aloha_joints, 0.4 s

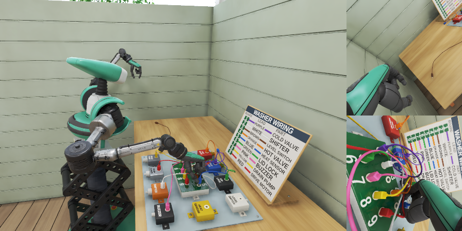R joints 116 135 -102 123 67 -52 -22, 306 -611 62, 4 -47 -88, 100 8 0, 0, tips 11 37 123, 21 58 126, 7 45 63, -10 43 56, -22 42 51. L joints 133 78 -74 91 109 -101 -8, 423 387 379, 0 -1 -100, -85 52 0, 16, tips 15 -25 124, 16 -68 125, 7 -43 74, -10 -40 65, -21 -39 60. Torso joints 206. Base. Camera -155 -1183 594, 48 82 -32, 86 -51 0
[2.326, 1.356, -1.294, 1.593, 1.904, -1.770, -0.135, 0.16, 0.015, -0.025, 0.124, 0.016, -0.068, 0.125, 0.007, -0.043, 0.074, -0.010, -0.040, 0.065, -0.021, -0.039, 0.060, 2.017, 2.358, -1.775, 2.139, 1.167, -0.912, -0.386, 0.00, 0.011, 0.037, 0.123, 0.021, 0.058, 0.126, 0.007, 0.045, 0.063, -0.010, 0.043, 0.056, -0.022, 0.042, 0.051, 0.206, 0.000, 0.000, 0.000]

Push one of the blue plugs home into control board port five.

[2.327, 1.355, -1.293, 1.591, 1.904, -1.771, -0.134, 0.16, 0.016, -0.026, 0.124, 0.015, -0.069, 0.125, 0.006, -0.043, 0.074, -0.010, -0.040, 0.065, -0.021, -0.039, 0.060, 2.013, 2.353, -1.766, 2.142, 1.168, -0.924, -0.379, 0.00, 0.016, 0.049, 0.120, 0.018, 0.044, 0.121, 0.007, 0.045, 0.064, -0.011, 0.043, 0.056, -0.021, 0.041, 0.051, 0.205, 0.000, 0.000, 0.000]
